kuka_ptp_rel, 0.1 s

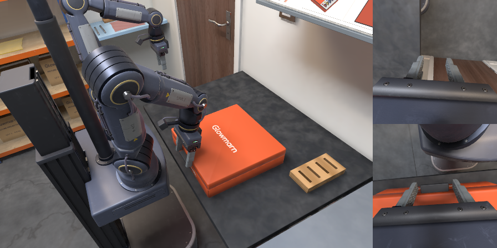R joints 29 1 39 137 -19 61 25, 216 -202 69, -24 1 -97, 1 100 0, 74. L joints -34 0 -42 111 -21 67 0, 351 318 148, 0 0 -100, 0 100 0, 47. Torso joints 422. Base. Camera 28 -776 725, 26 71 -65, 90 -43 -10

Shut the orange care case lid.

R: PTP_REL {A1 -0.01, A2 0.03, A3 -0.01, A4 0.08, A5 -0.04, A6 -0.09, A7 0.05}
R: GRIP(79.9)
